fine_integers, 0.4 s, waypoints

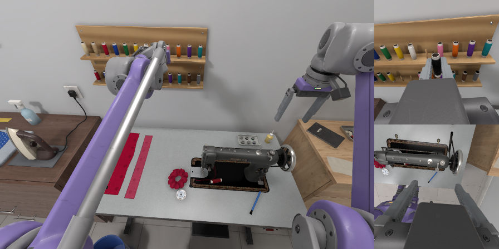R 442 -317 433, 0 0 -100, 0 -100 0, 80. L 662 145 550, 97 7 -25, 8 -100 1, 17. Camera 39 5 795, 69 5 -72, 7 -100 0
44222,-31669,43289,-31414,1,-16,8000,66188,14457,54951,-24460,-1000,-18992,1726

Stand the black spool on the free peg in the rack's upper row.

44308,-31624,43218,-31420,4,0,8000,73778,18549,57300,-24042,-1620,-18801,0
